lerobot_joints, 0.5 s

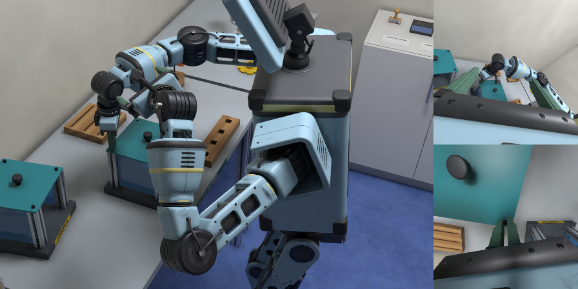R joints 102 -1 -99 56 98 -85 -135, 531 27 191, 0 0 -100, -21 98 0, 9. L joints 72 59 -13 131 93 -69 -137, 377 196 530, 61 -74 -29, -63 -68 39, 110. Torso joints 514. Base. Camera -10 1374 1325, 13 -77 -62, -98 -19 3
{"right_j1.pos": 102.0, "right_j2.pos": -1.5, "right_j3.pos": -98.9, "right_j4.pos": 56.1, "right_j5.pos": 98.2, "right_j6.pos": -84.5, "right_j7.pos": -135.3, "right_grip.pos": 8, "left_j1.pos": 71.8, "left_j2.pos": 58.6, "left_j3.pos": -13.5, "left_j4.pos": 131.2, "left_j5.pos": 93.2, "left_j6.pos": -69.0, "left_j7.pos": -137.2, "left_grip.pos": 100, "t1.pos": 514.4, "forward.pos": 0.0, "left.pos": 0.0, "turn_left.pos": 0.0}

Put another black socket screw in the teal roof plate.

{"right_j1.pos": 103.0, "right_j2.pos": -1.6, "right_j3.pos": -101.4, "right_j4.pos": 56.2, "right_j5.pos": 100.4, "right_j6.pos": -83.1, "right_j7.pos": -73.1, "right_grip.pos": 0, "left_j1.pos": 71.6, "left_j2.pos": 58.7, "left_j3.pos": -13.5, "left_j4.pos": 131.1, "left_j5.pos": 93.2, "left_j6.pos": -69.0, "left_j7.pos": -137.3, "left_grip.pos": 100, "t1.pos": 515.0, "forward.pos": 0.0, "left.pos": -0.2, "turn_left.pos": 0.0}
